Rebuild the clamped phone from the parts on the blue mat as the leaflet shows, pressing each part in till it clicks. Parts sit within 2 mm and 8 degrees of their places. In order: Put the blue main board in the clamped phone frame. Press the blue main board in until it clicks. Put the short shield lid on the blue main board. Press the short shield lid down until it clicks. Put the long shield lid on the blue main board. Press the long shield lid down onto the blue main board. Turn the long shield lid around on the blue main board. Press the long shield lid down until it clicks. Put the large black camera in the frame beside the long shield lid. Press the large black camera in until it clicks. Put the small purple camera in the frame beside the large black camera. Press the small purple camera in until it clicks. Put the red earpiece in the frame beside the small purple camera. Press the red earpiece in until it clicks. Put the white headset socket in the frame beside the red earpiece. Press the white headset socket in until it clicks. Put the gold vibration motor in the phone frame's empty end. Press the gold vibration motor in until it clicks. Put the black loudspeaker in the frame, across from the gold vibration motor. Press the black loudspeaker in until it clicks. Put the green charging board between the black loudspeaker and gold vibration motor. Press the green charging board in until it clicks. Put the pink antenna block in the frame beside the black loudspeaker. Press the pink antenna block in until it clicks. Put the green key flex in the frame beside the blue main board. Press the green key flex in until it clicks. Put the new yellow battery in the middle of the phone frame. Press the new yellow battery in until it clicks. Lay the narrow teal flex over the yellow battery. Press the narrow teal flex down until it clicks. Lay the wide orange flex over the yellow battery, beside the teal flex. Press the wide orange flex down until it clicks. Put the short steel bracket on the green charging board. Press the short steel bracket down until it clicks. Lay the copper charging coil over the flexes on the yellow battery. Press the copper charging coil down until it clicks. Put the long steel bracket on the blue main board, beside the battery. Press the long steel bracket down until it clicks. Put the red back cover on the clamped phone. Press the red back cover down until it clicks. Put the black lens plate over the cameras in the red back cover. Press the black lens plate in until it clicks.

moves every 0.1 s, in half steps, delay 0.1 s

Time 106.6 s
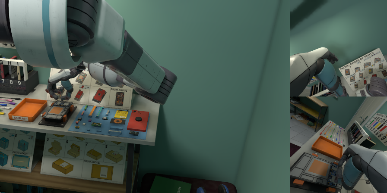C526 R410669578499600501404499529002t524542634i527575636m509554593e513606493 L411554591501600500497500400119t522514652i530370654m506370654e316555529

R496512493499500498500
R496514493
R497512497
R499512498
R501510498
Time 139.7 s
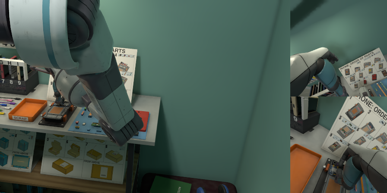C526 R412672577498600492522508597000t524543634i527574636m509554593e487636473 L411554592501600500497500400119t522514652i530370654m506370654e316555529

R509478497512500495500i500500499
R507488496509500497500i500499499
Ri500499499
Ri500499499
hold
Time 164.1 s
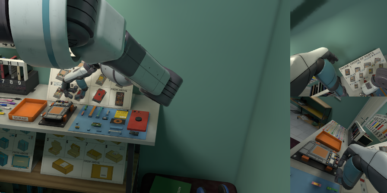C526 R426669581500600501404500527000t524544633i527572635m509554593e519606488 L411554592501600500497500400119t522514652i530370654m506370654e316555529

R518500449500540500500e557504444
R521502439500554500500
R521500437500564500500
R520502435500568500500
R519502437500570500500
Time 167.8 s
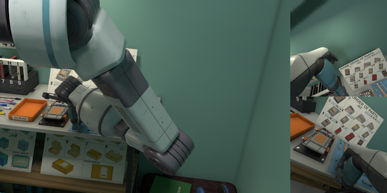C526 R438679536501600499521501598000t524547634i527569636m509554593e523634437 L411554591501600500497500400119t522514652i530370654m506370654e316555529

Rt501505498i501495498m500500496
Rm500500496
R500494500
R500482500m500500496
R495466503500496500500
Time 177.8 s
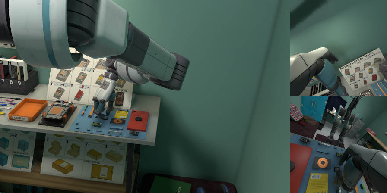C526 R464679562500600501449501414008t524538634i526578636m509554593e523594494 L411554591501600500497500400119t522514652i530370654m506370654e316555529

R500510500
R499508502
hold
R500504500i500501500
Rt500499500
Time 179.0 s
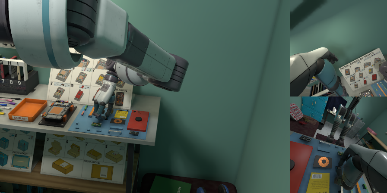C526 R464681562500600501449501414002t524542633i527575635m509554593e522595494 L411554591501600500497500400119t522514652i530370654m506370654e316555529

Ri501496501
Rt500502501i500496501
Rt500503501i500496501
Rt500504500i500495500
Rt500504500
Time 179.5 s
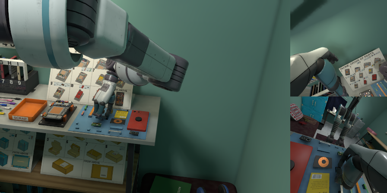C526 R464681561500600501449501414000t524545634i527571635m509554593e522595494 L411554591501600500497500400119t522514652i530370654m506370654e316555529

Rt500504500i501495500
Rt500504500
Rt500504500i500497501
Rt500501499i500499500m500500499
Rt500503498i500497499m500500496
hold
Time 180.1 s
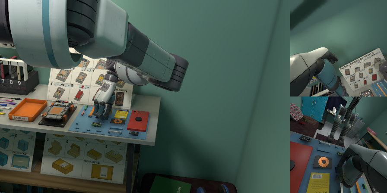C526 R464681562500600501449501414000t524549633i528566635m509554593e522595494 L411554591501600500497500400119t522514652i530370654m506370654e316555529

Rm500500496
Rm500500496
Rm500500496
Rm500500496
Rm500500496
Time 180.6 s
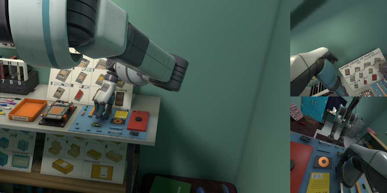C526 R464681562500600501449501414000t524550633i528566634m509554585e522595494 L411554591501600500497500400119t522514652i530370654m506370654e316555529

hold
Rt501499499i500501500m500500501
Rt500493501i499508501m500500506
Rt500489501i498513501m499500508
Rt500489501i498513502m499500508
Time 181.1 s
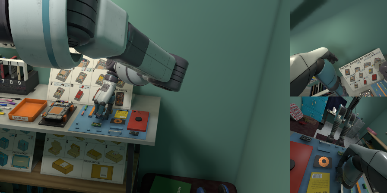C526 R464681562500600501449501414000t524545633i527572634m509554588e522595494 L411554591501600500497500400119t522514652i530370654m506370654e316555529

Rt500490501i499510501m500499504
Rt500492501i499504500m500500502
Rt500494501i500500499
Rt500495501i500498500
hold
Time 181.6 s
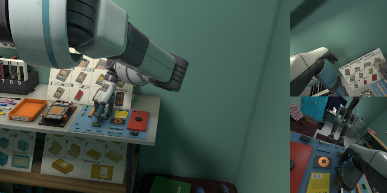C526 R464681562500600501449501414010t524536632i526580635m508554593e522595494 L411554591501600500497500400119t522514652i530370654m506370654e316555529

hold
R502500501t500498501
R502498501
R501492502
R499486502t499500502
R494478505t499501501
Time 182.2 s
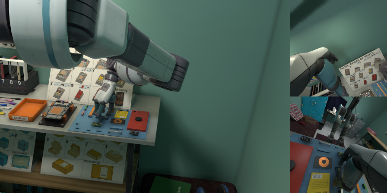C526 R464680562500600501449501414012t524534633i526579636m508554593e523595494 L411554591501600500497500400119t522514652i530370654m506370654e316555529

R490478505t500503500e501488509
R491486503
hold
hold
hold
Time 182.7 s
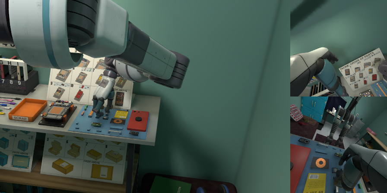C526 R462677563500600501449501414009t524537634i526579635m508554593e523593495 L411554591501600500497500400119t522514652i530370654m506370654e316555529

hold
hold
R501500504499510502500t500499500i500501500
R501500509499518502500
R502500507500514500500
hold
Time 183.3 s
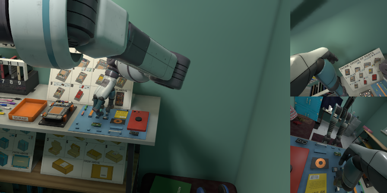C526 R463677564500600500442500419010t524536634i526580636m508554593e524593495 L411554591501600500497500400119t522514652i530370654m506370654e316555529

hold
hold
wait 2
R504508495
R507514492499500502500
R506518494
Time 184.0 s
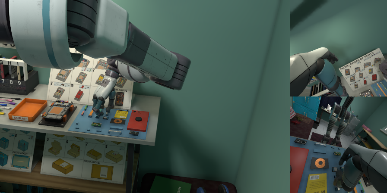C526 R463678563500600501441500419010t524536634i526580636m508554593e524594494 L411554591501600500497500400119t522514652i530370654m506370654e316555529

R505516497
R501514498
R500512500
R500508500
R500508500
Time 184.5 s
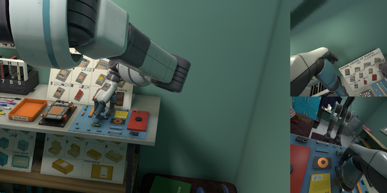C526 R464681563499600501441500419010t524537633i526580636m508554593e524595493 L411554591501600500497500400119t522514652i530370654m506370654e316555529

hold
hold
Rt500501501i500498500
Rt500504501i501495500
Ri501495500
Ri501495500
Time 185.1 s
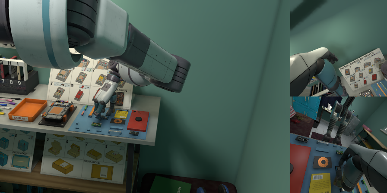C526 R464681563499600501441500419007t524538633i527577636m508554593e524595493 L411554591501600500497500400119t522514652i530370654m506370654e316555529

Ri500495500
Rt500503500i500495500
Rt500503500i500495500
Rt500504500i501495500
Rt500504500i501495500
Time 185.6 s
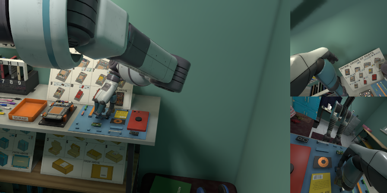C526 R464681563499600501441500419001t524541633i527570635m508554593e524595493 L411554591501600500497500400119t522514652i530370654m506370654e316555529

Rt500504500i500496501
Rt500504500
Rt500504500
Rt500504500
Rt500504500
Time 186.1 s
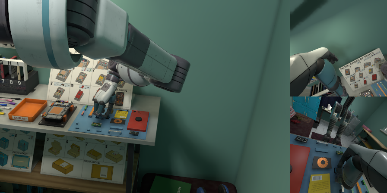C526 R464681562499600501441500419000t524546633i528566635m508554593e524595493 L411553591501600500497500400119t522514652i530370654m506370654e316555529

Rt500504500
Rt500501499i500498499
Rt500501499i500497499m500500497
hold
Rt500498500i500501500m500500498
Rt500492501i499509501m500500501
Rt500488501i498514501m500500503
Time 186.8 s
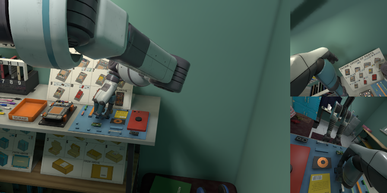C526 R464681563499600501441500419000t524548633i528566635m508554590e524595493 L411554591501600500497500400119t522514652i530370654m506370654e316555529

Rt500488501i498514501
Rt501490502
Rt500491501i500502499
hold
Rt499493501i500499500
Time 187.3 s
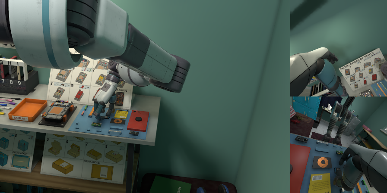C526 R464681562499600501441500419010t525537632i526581635m508554593e524595493 L411553591501600500497500400119t522514652i530370654m506370654e316555529

hold
Rt500495501
R501502502t499496502
R501498502
R501492502
R501486504
R498478508t499497501
R492478506t500502501
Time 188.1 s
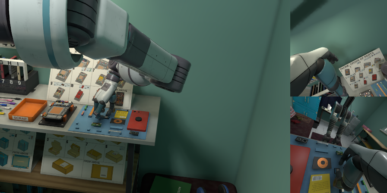C526 R464680563499600501441500419014t524533633i526580635m508554593e524595493 L411554591501600500497500400119t522514652i530370654m506370654e316555529

R493486504t500504500
hold
hold
R500500500
hold
hold
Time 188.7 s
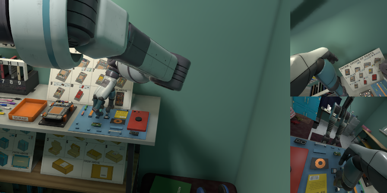C526 R463677564499600501441500419011t524536634i526580635m508554593e524594494 L411554591501600500497500400119t522514652i530370654m506370654e316555529

hold
R504500501500488500500t500502500i500497500
R508500502501478498500t500499499i500499499
R508500502501476498500t501502499i501497499m500500497
R508502502499478498500t500501500i500499500m500501500e488488517
R506500502498486499500t500499500e492490512
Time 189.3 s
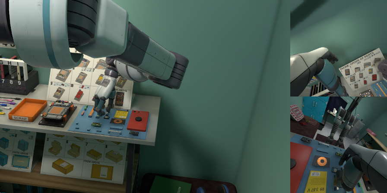C526 R464676564499600501452500412009t524536633i526579635m508554592e522593496 L411554591501600500497500400119t522514652i530370654m506370654e316555529

Rt500502499i500498499m500500499
Rt500501500i500500501m500500501
Ri500499500m500499500
Ri500501501m500500501
Rm500500501
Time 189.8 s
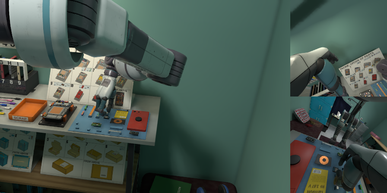C526 R465676564499600500458500409007t524538633i526577635m508554592e521592498 L411554591501600500497500400119t522514652i530370654m506370654e316555529

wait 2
R505506497
R510514495
R510518495502498499500
R505516497
R502512501500500500500
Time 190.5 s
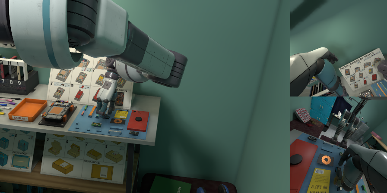C526 R466679563500600501458501409007t524538633i526578636m508554593e522593497 L411554591501600500497500400119t522514652i530370654m506370654e316555529

R500510500
R500508500
hold
R500502500
hold
hold
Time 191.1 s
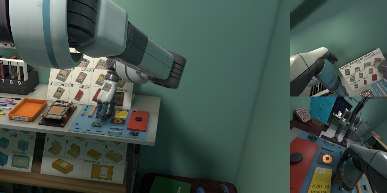C526 R466681563500600501458501409007t524538633i526578636m508554593e521594497 L411554591501600500497500400119t522514652i530370654m506370654e316555529

Rt500503500i500496500
Rt500505500i501495500
Ri501494500
Rt500504500i501494500
Rt500500499i500498498m500500499
Rt500502498i500496497m500499496
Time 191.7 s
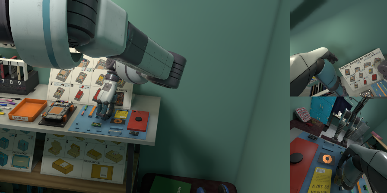C526 R466681563500600501458501409003t525540634i527574637m508554593e521594497 L411554591501600500497500400119t522514652i530370654m506370654e316555529

Ri500497497
Rt500502499i500498499m500500496
Rm500500496
hold
Rm500501497
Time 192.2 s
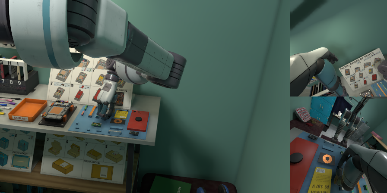C526 R466681563500600501458501409003t525540633i527574636m509554587e521594497 L411554591501600500497500400119t522514652i530370654m506370654e316555529

R500494500
R500482500
R500468500
R496456499
R481454494500510500500
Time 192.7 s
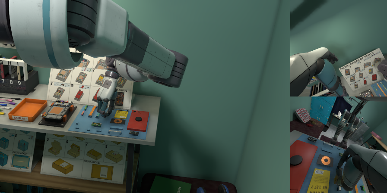C526 R466676563500600501458501409004t525540633i527574636m509555585e522592496 L411554591501600500497500400119t522514652i530370654m506370654e316555529

R457462485500526500500
R432478475499542502500e519508479
R419490471499560502500e524516468
R413498469499574502500e528524456
R414502467499580502500t500504499i501497499e533530447
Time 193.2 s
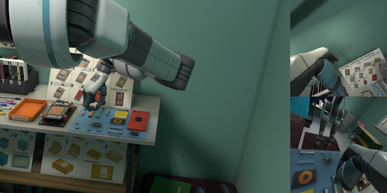C526 R450669558501600501428501431004t525540633i527574636m509555585e527593492 L411554592501600500497500400119t522514652i530370654m506370654e316555529

R416500468501580504500m500500499e533526445
R416502468503580505500i501496498m500500498e533524447
R419500469503574505500t500504498m500500497
R424502468501564504500
R434502476501550502500m500500498
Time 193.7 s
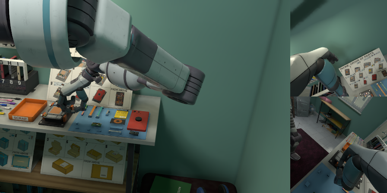C526 R428670549501600500400501496004t525540634i527574636m509555582e534599480 L411554591501600500497500400119t522514652i530370654m506370654e316555529

R446508479503536503500
R459514483503522503500
R474518488501512502500
R489514497
R496508499t500503499i500497499m500500501
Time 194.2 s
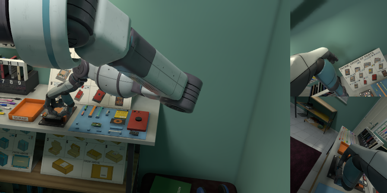C526 R416672545500600500402500521004t525540633i527574636m509555581e532605476 L411554591501600500497500400119t522514652i530370654m506370654e316555529

Rm500500502
Rm500500503
hold
hold
R500502500
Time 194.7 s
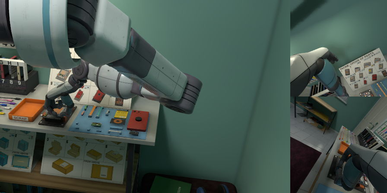C526 R416673545500600500402500520004t524540634i527574636m509555584e532605476 L411554591501600500497500400119t522514652i530370654m506370654e316555529

R500502500500498500500
R500504500
hold
R500502500
R500502500
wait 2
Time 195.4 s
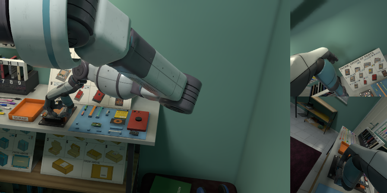C526 R416673545500600501402500519004t524540633i527574636m509555584e532606476 L411554591501600500497500400119t522514652i530370654m506370654e316555529

Rt500501499i500498499
Rt501500500i500499500
Rt500499500i500501500
hold
Rt500498500i500502500
Ri500503500m500500503
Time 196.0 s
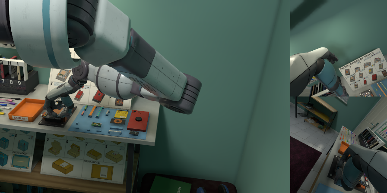C526 R416673545500600500402500519005t525540633i527575636m509555584e532606476 L411554591501600500497500400119t522514652i530370654m506370654e316555529

Rt499500500i500502499m500499506
Rt500501500m500499506
Rm500500505
Rt500501500
Rm500500502
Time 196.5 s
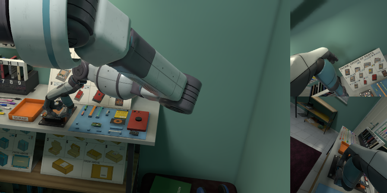C526 R416673545500600500402500519006t524540633i527577635m509554592e532606476 L411554591501600500497500400119t522514652i530370654m506370654e316555529

R500498500
R500494500m500500501
R500490500
R506492502
R515494505
R522496504
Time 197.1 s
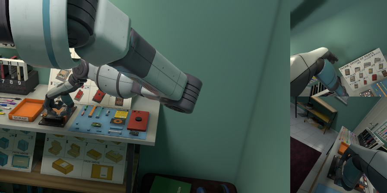C526 R417672545500600501402500520005t524540633i527577635m509554593e533605476 L411554591501600500497500400119t522514652i530370654m506370654e316555529

R525500506
R520506504
R510508503
R502512501
R500514500
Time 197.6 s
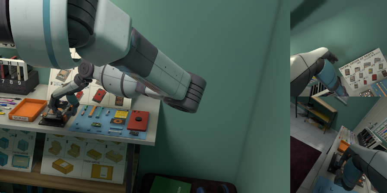C526 R421672546500600500402500520005t524540633i527577635m509554593e535604475 L411554591501600500497500400119t522514652i530370654m506370654e316555529

R500516500
R500520500
R502520499i499501503
Ri499502504
R505512497i499503504
